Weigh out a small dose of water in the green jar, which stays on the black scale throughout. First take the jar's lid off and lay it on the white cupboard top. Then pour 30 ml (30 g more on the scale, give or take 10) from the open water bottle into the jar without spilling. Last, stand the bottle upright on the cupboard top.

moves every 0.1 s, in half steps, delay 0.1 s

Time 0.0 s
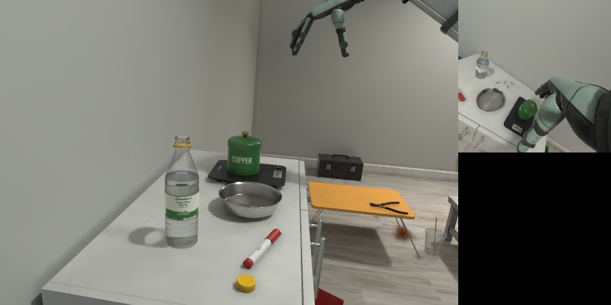C517 R554499470500600500402500518096t515488623i521606624m504606625r487607622e599463458

hold
R492508506500502500500t500503501i500497501m500496500r500496500
R479522514500504500500t500507501i500493501m500493500r500493500
R461542525500506500500t500510501i500490501m500490500r500490500
R445558535500510500500t500511500i500490500m500490500r500490500
R432572543500512500500t500510500i500490500m500489500r500490500
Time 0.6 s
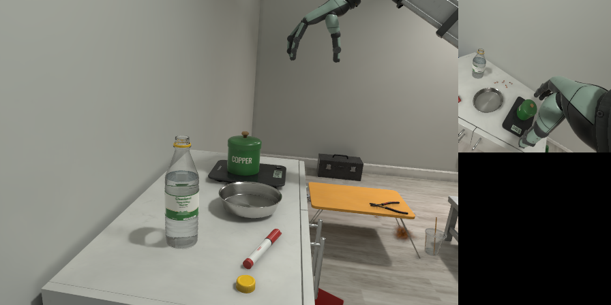C517 R550503472500600500402500520085t515497624i521596626m504597625r488598622e597465459

R422582549500514500500t500510500i500490500m500489500r500490500
R416590553500514500500t500506500i500490500m500489500r500489500
R415592555500516500500t500506500i500496500m500495500r500495500
R415592555501516503500t500505500i500496500m500496500r500496500
R415592555501516503500t500501500i500500499m500499500
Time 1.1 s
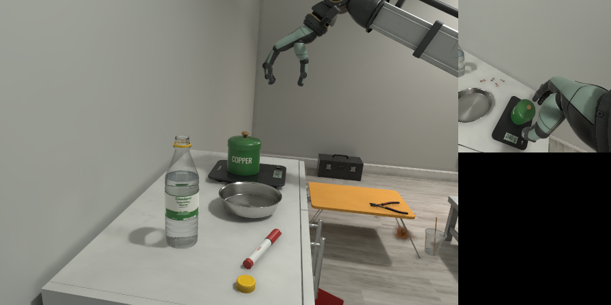C517 R535520482501600499405501530059t515509624i521583626m504583625r488584622e583478465

R418594554502514501500t500507500i500495500m500497500
R420594552500512500500t500501500i500499500m500499500
R429592547t500505500i500497500m500498500
R439588540t500499500i500501500m500501500
R452578531501504503500
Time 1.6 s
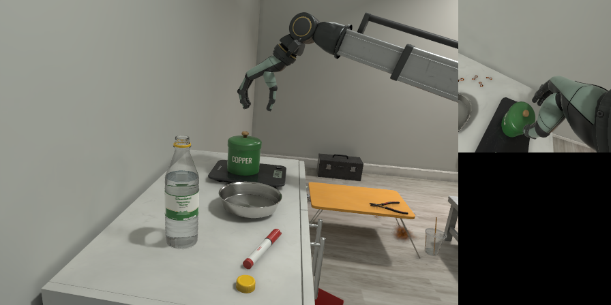C517 R519539492501600499407501537051t515514624i521580625m504581625r488582622e568493473

R463566524m500501500
R476546517
R486526510
hold
hold
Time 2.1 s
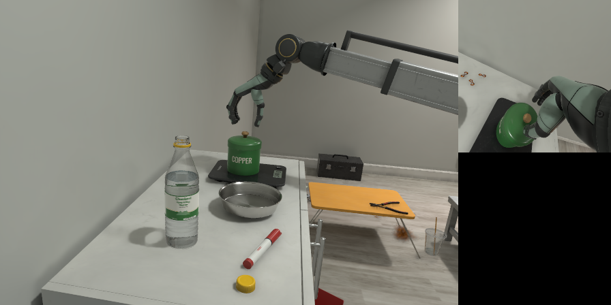C517 R513550496500600500408500539053t515513624i521581625m504582625r488582622e561504477

hold
R500516500t500502500i500498500m500498500r500498500
R500530500t500505500i500495500m500495500r500495500
R500540500m500495500r500495500
R500540500t500505500i500495500m500495500r500495500
R500532500t500504500i500495500m500495500r500495500
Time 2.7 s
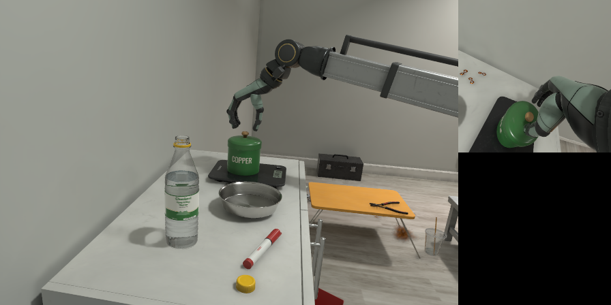C517 R513554496500600500408500539046t515516624i521577625m504577625r488578622e561507477

R500526500t500504500i500495500m500495500r500495500
Rt500504500i500495500m500495500r500495500
Rt500504500i500495500m500495500r500495500
Rt500504500i500495500m500495500r500495500
Rt500504500i500495500m500495500r500495500
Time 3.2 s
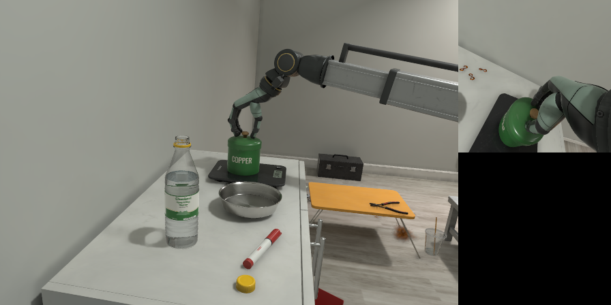C517 R513559496500600500408500539032t515522624i521569625m504570625r488570622e562512477

Rt500505500i500495500m500495500r500495500
Rt500505500i500494500m500495500r500495500
Rt500506500i500495500m500495500r500495500
Rt500506500i500495500m500495500r500495500
Rt500507500i500498500m500499500r500495500
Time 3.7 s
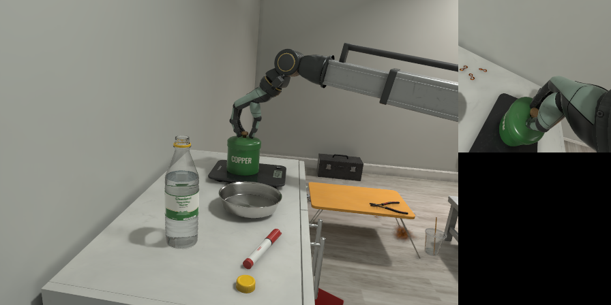C517 R513558496500600500408500539020t515527625i521562626m504563626r488562622e562511477

Rt500509499r500495500
R497494501t500510499i500500499r500494500
R497486501t500511498r500494500
R498474499t500504499i500497499m500498499r500499500
R500464500t500507497i500493498m500496498
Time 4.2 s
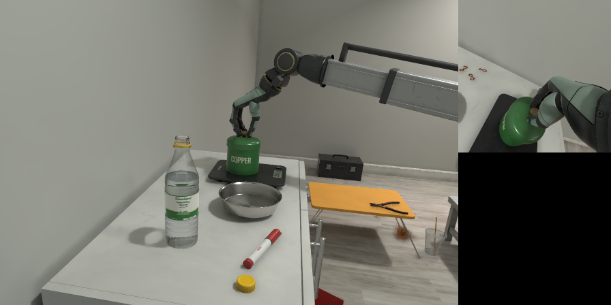C517 R513558496500600500408500539014t515533625i521562626m504563626r488554622e561511477

R500456500t500512496i499490498m500494498
R500454500t501517495i499490497m500494498
R500464500
hold
hold
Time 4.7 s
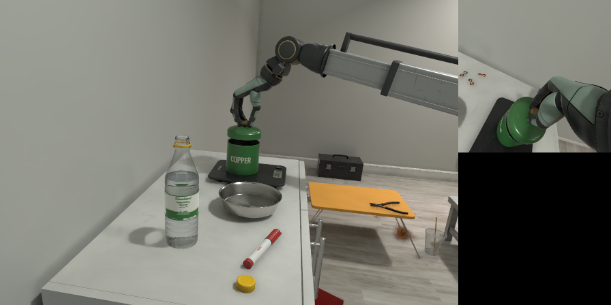C517 R513550496500600500408500539012t515534625i521560626m504561625r488555622e561504477

Rt501515495
hold
hold
R480498491500496500500
R457500482500492500500
R429502471500488500500
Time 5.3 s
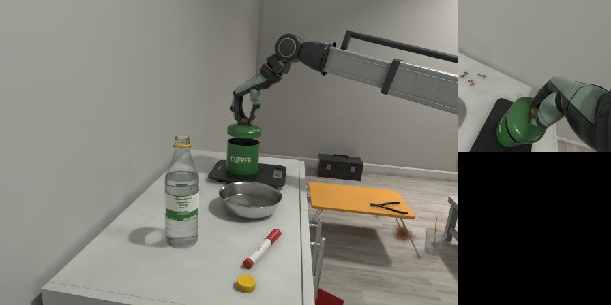C517 R513549496500600500408500538012t515534625i521560626m504562625r488555622e561504477

R407504462500486500500
R389506454500482500500
R380510449500480500500
R376522448500480500500
R380538449500480500500
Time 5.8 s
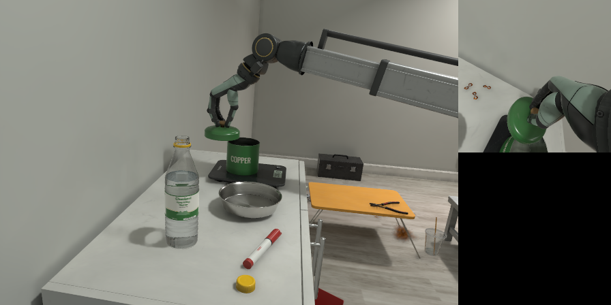C517 R495550489500600500404500529012t515534625i521560626m504562625r488555622e544504474

R389560454500482500500
R400578458500484500500
R422592467499488502500
R445598476499492502500
R469594486
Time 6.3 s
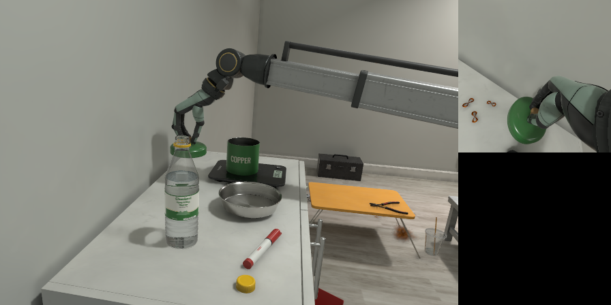C517 R473562480501600500401501517011t515534625i521560626m504562625r488555622e524514470

R485586493
R496568499500498500500
R500554500
R499536502
R500526500
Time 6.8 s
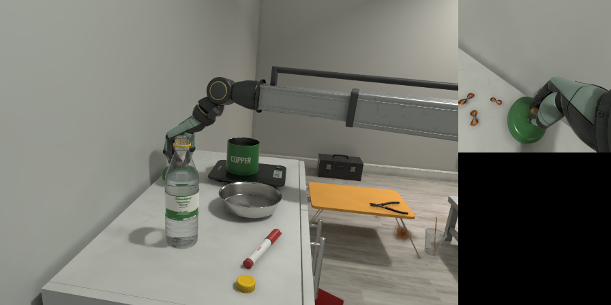C517 R469579478500600500401500515011t515534625i521560626m504562625r488555622e520528469

hold
hold
hold
Rt501511497i500493498m501496499
R499498502t500504499i500498499m500498499
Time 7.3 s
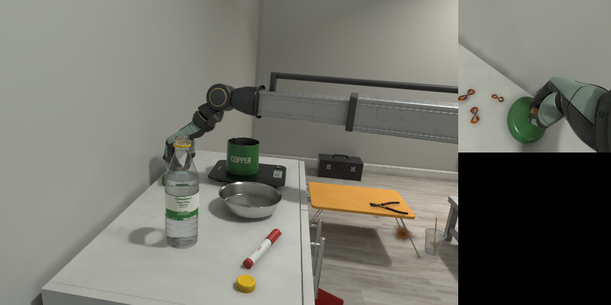C517 R469582478500600500401500514011t515534625i521560626m504562626r488555622e520531469

R499496502t500499500i500501500m500501500
R500494500r500501500
R502494501t500499500i500501500m500501500r500502500
R502494501t500499500m500501500r500502500
Rt500497500i500503500m500503500r500504500
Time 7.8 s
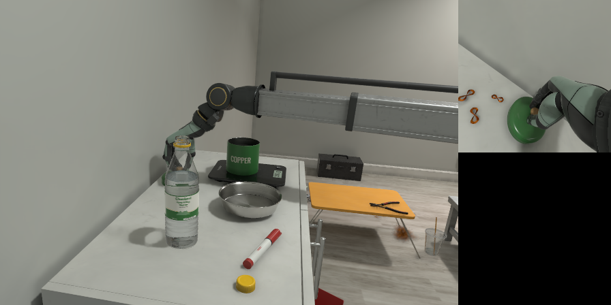C517 R469582478500600500401500514015t515532625i521562626m504563626r488556622e520531469

Rt500493500i499507500m500507500r500508500
Rt500491499i499510499m500511499r500512500
Rt500490499i500510499m500510499
Rt500490500i500510500m500509500r500511500
Rt500489500i501510500m500509500r500512500
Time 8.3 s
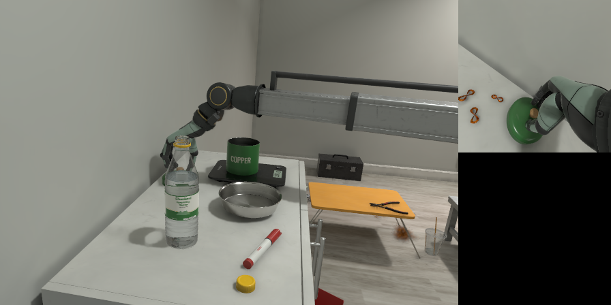C517 R469581478500600500401500514037t515522624i521573625m504575625r488569622e520531469

Rt500489500i500510500m500510500r500513500
Rt500489500i500510500m500511500r500514500
Rt500489500i500510500m500511500r500513500
Rt500489500i500511500m501511500r500512500
Rt500489500i500511500m501511500r500511499
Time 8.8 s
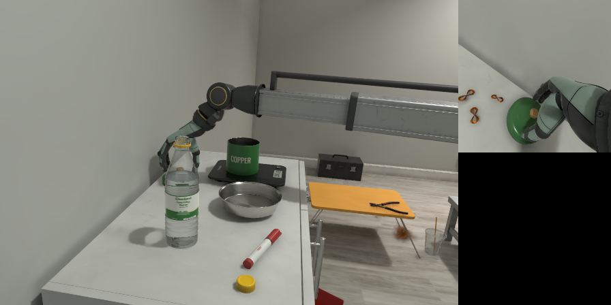C517 R469581478500600500401500514071t515505625i521590625m503591625r488590622e520531469

Rt500489500i500508501m500511500r500511499
Rt500491499i500507500m500509500r500509500
Ri500505499m500504500
hold
Rm500499500
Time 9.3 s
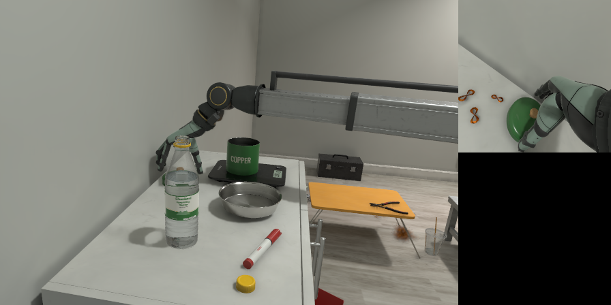C517 R469581478500600500401500514096t515491624i521602625m504605625r487604622e520531469

hold
R500486500i500502499
R500464500
R502440494495502503500
R509422484486504504500
R519424466472506508500
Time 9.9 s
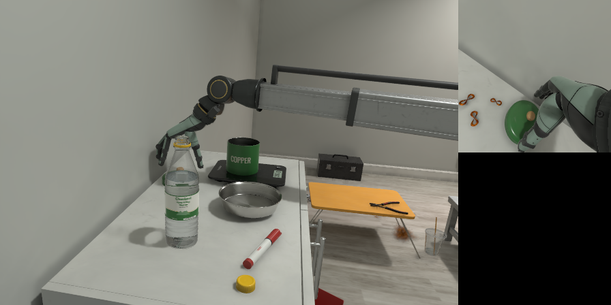C517 R469575478500600499401500515096t515490624i521599626m504604625r487604622e520527469

R529438448458508514500
R537456436448510517500
R539468429441510519500
R543474425439512521500
R543478425439512521500
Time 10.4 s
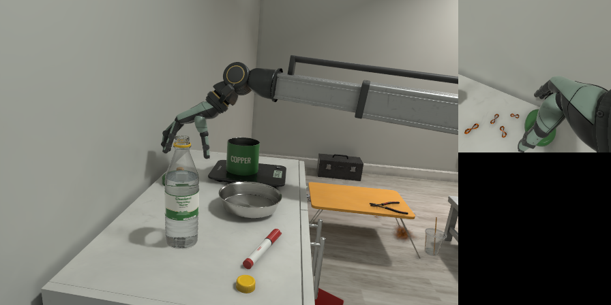C517 R475565465489595469402495522096t515490624i521599626m504604625r487604622e530521469

R543478425439512521500
R543480425440512519500
R541480423439512521500
R541480423437512520500
R542482421437512520500
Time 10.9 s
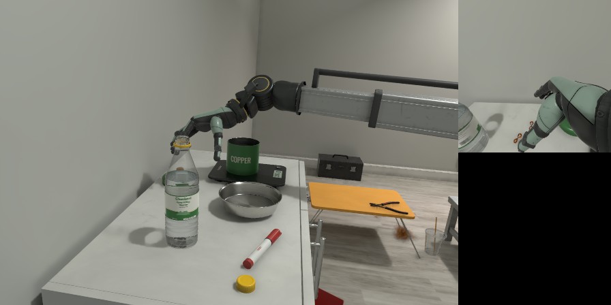C517 R482560449473572436406493532096t515490624i521599626m504604625r487604622e544527466

R541482423437512520500
R542482421440512519500
R540484420440512519500
R531496422444510518500
R516514423451510516500
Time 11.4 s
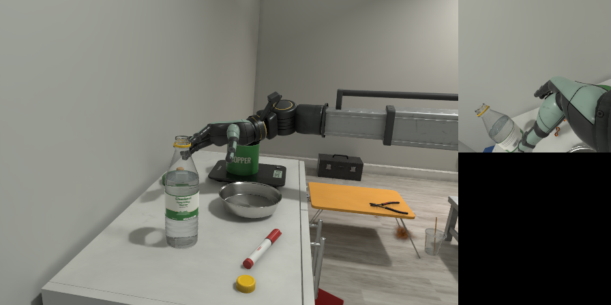C517 R490555432459535416410496542096t515490624i521599626m504604625r487604622e558539456

R498532432458508514500
R485542441467506511500
R484538457477504507500
R489526475
R495512490
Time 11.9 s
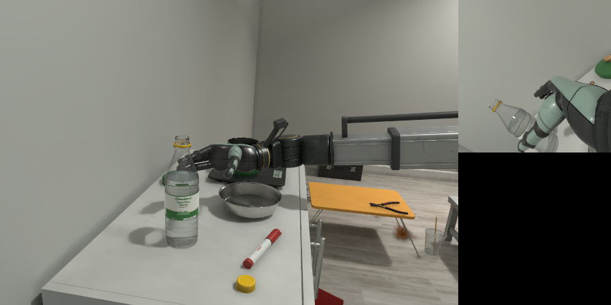C517 R489560419453510412412500547096t515490624i521599626m504604625r487604622e561554444

hold
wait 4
R500498500
R500496500
hold
hold
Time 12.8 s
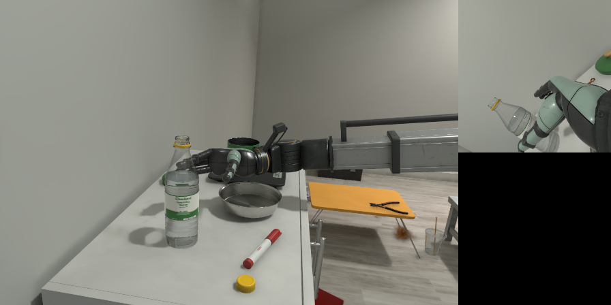C517 R489561418453509412412500547096t515490624i521599626m504604625r487604622e560556443

hold
R488506484t500505501i500503499m500498500r500499500
R478512464t500508501i500500499m500495500r500496500
R468520444i500496499m500492500r500492500
R464522434t500505500i500494499m500490500r500490500
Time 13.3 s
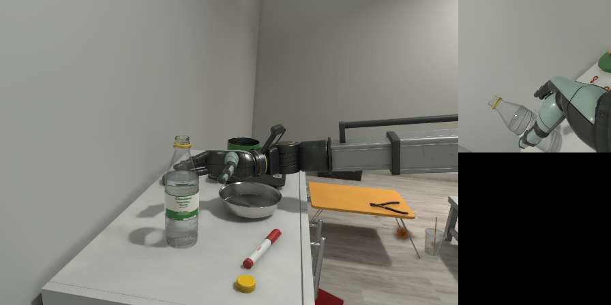C517 R487562415453508412412500547087t515496625i521597627m504600625r488601622e559556441

R464524430t500504500i500495499m500495500r500496500
R463522432t500504500i500500499m500496500r500496500
R467516437t500501500m499500500
R472512449t500506500i500497500m500497500
R479506460t500501500i500499500m500499500
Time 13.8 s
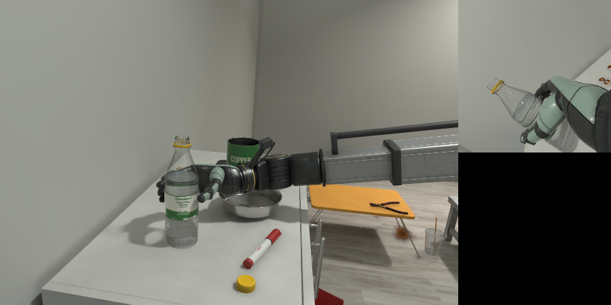C517 R479566402453509412412500547076t515501625i521593625m504593625r488593622e552560430

R484504472t500503500i500498500m500499500
R489502482t500498500
R495500490
hold
hold
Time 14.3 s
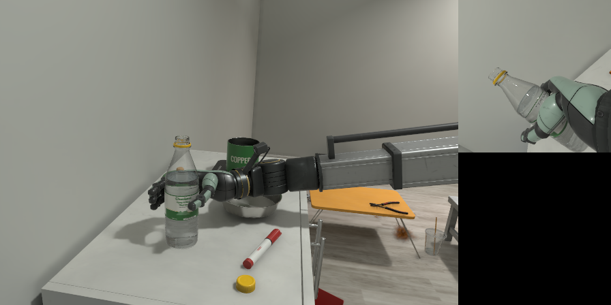C517 R477567397453509412412500547073t515503625i521591625m504591625r488592622e549561425

hold
Rt500501500i500498500m500498500r500499500
Rt500504500i500495500m500495500r500496500
hold
Rt500504500i500495500m500495500r500496500
Rt500504500i500495500m500495500r500496500
Ri500495500m500495500r500496500
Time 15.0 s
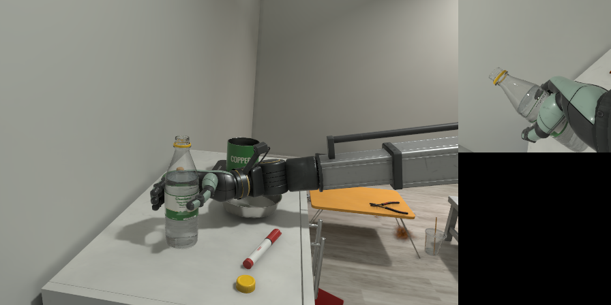C517 R477567397453509412412500547063t515507625i520585625m504585625r488588622e549561425

Rt500504500i501495500m500495500r500495500
Rt500504500i501495500m500495500r500495500
Rt500504500i500495500m500495500r500495500
Rt500504500i500495500m500495500r500495500
Rt500504500i500495500m500495500r500495500
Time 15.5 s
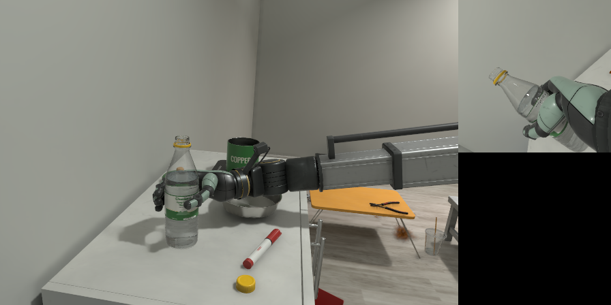C517 R477567397453509412412500547050t515513625i521577625m504577625r488580622e549561425

Rt500504500i500495500m500495500r500495500
Rt500504500i500501500m500495500r500495500
Rt500499500m500495500r500494500
Rt500499500m500495500r500494500
Rm500495500r500500499
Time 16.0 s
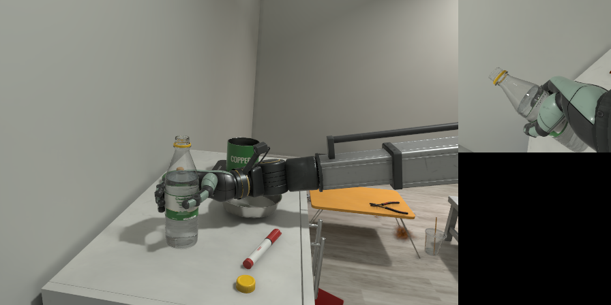C517 R477567397453509412412500547043t515515625i521576625m504570625r488573622e549561425

Rm500495500r500501499
Rm500495500
Rt501509499i500496499m500498499r500499500
Rt502525495i499487498m500494497r500497500
Rt503538489i499480495m501490495r500495499
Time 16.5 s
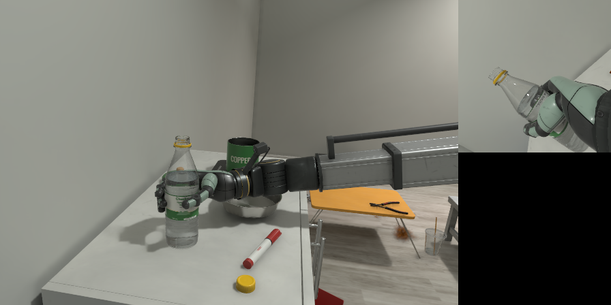C517 R477567397453509412412500547037t515517624i521574625m504565626r488574622e549561425

Rt503537487i499479494m501488494r500493498
Ri500479494m501486494r501492498
Rt502531490
R499496502i500482496m500487495
R499480502r500493499
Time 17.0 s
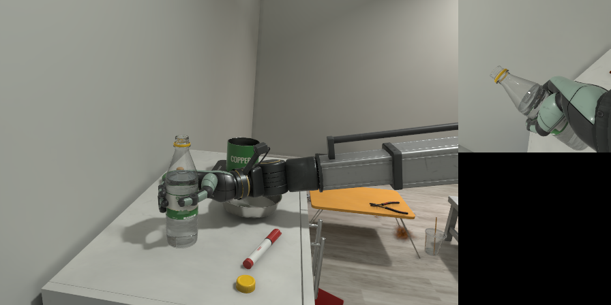C517 R477567397453508412412500547025t516525622i521569623m505563624r488571621e549561425

R499462502
R501436503
R502420501
R502414501
R502424501r500493498
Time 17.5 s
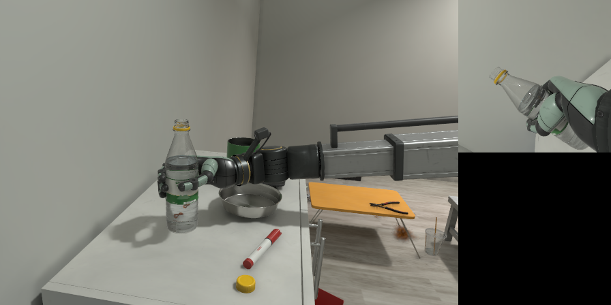C517 R477557397453508412412500547025t515525622i521569623m504562624r488570621e550555425

R499446502
R499470502
hold
hold
hold
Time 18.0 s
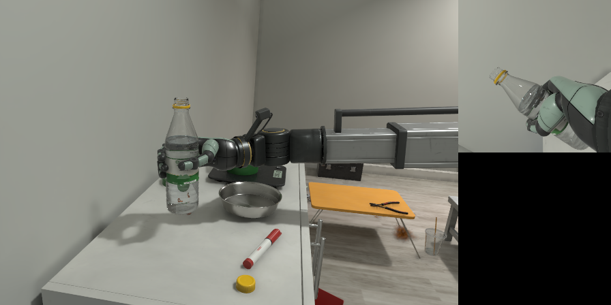C517 R477549397453508412412500547025t515525622i521569623m504562624r487570621e550546425

R507496517496504499500
R516496536488508498500
R524496562480512496500
R532496579474514496500
R537496594468516494500
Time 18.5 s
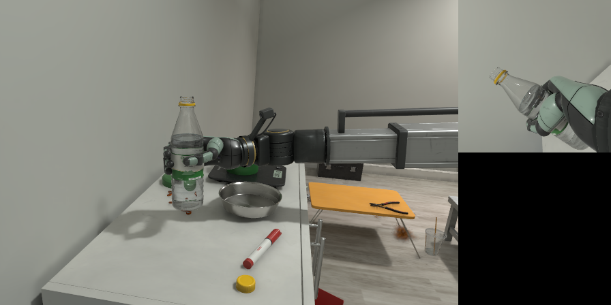C517 R479549403449503414414505551025t515525622i521569623m504562624r487570621e552547428

R541496603464520495500
R543494608462520494500
R543494610462522494500
R542498606462520494500
R541500601462520494500
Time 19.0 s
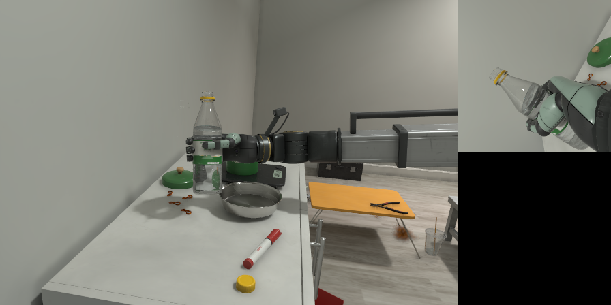C517 R487548424438484423422521559025t514525622i521569623m504562624r487569621e563550438

R538506592462520494500
R534510584460522494500t504531490i499482496r501492498
R532514577460522494500
R530518572460522494500
R530518572462522494500
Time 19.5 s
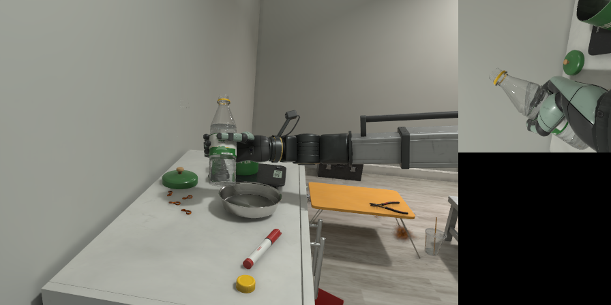C517 R494549442427468439432541561025t514525622i521569624m504562624r488569621e572553446

R528518570462520494500
R528518570462520494500
R528518570460520494500
R528516565460520494500
R524514558459518496500
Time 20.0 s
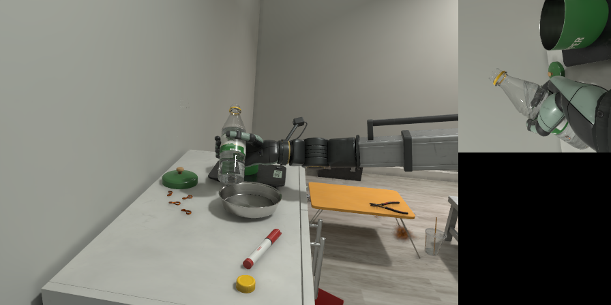C517 R499553457419457461442559556025t514525622i521569624m504562624r488569621e579556450

R518510543461514498500
R510508528462508501500
R504504514466504502500
R500502506470502503500t505530490
R499500502474500502500
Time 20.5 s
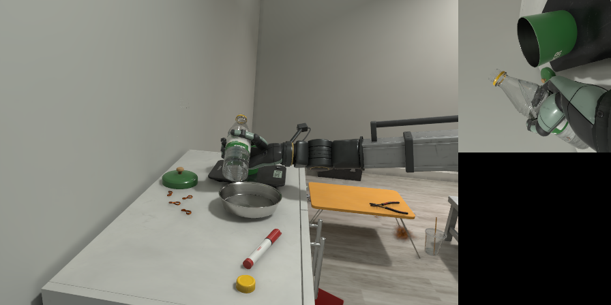C517 R502555465416449479445572543025t514526622i521569624m504562624r488568621e582557451

R500500500479500502500
R500500500
hold
hold
hold
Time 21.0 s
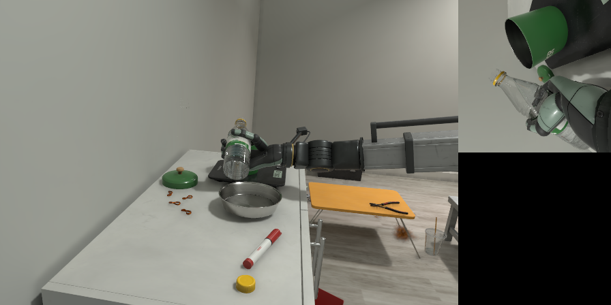C517 R502555466417446485444576535025t515526622i521569624m504561624r488567620e582558451

R500496500487502502500
R500496500475506505500
R499492497471506505500
R498488499473504504500t504534487i499480495m500489496r500497500
R500484500480502502500
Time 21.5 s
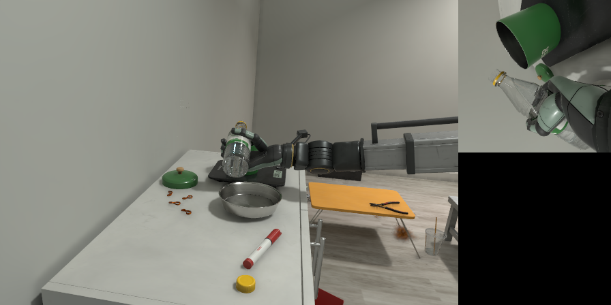C517 R502555466418443493443578528024t515526622i521569624m504561624r488567620e581558449

R500486500485500501500
R500488500
hold
hold
hold
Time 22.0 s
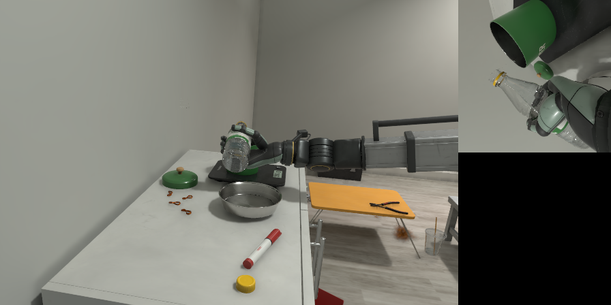C517 R502553466419441498442579521024t515527622i521569624m503561624r487568621e581556448

hold
hold
hold
hold
hold
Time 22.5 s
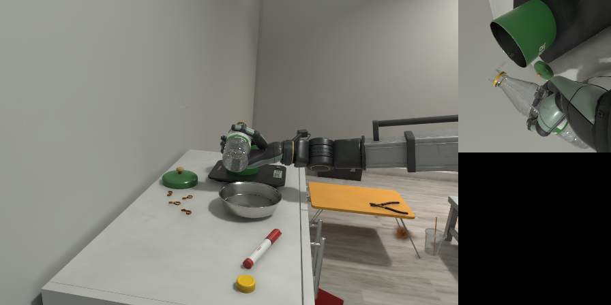C517 R502553466419441498442579521024t515527622i521569624m503561624r487568621e581556449

hold
hold
hold
hold
hold
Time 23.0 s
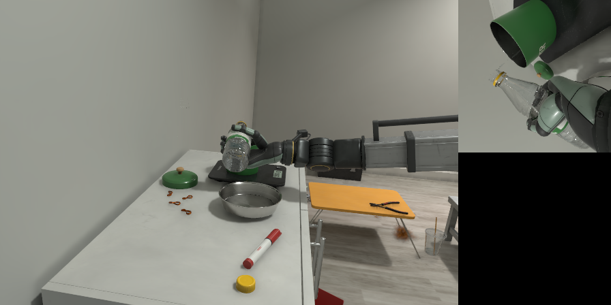C517 R502553466419441498442579521024t515527622i521569624m503561624r487568621e581556449

hold
hold
hold
hold
R500500500501500498500
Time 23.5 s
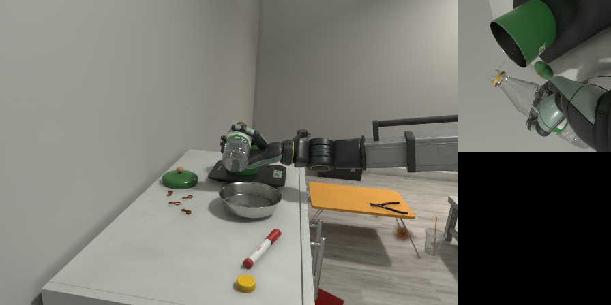C517 R502553466419441498442579521024t515527622i521569624m503561624r487568621e581556449

R500506500509500499500
R500512500518500497500
R499512502527500496500
R499508504527500496500
R499504504520500496500
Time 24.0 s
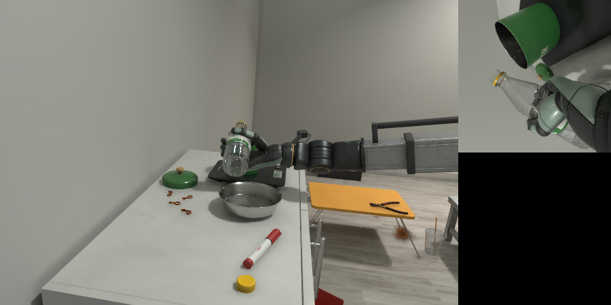C517 R502555466418443492444577529024t514527622i521569624m503561624r487568621e581557449

hold
hold
R500498500
hold
hold
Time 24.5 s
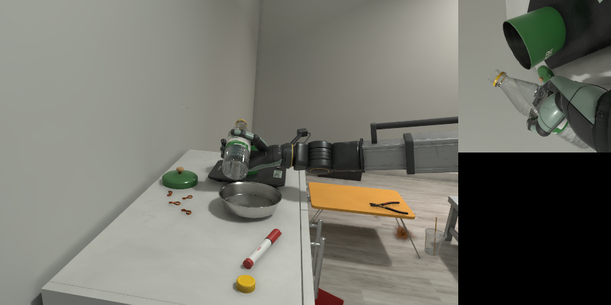C517 R502555466417445488444576535024t514527622i521569624m503561624r487568621e581558450

hold
hold
hold
hold
hold
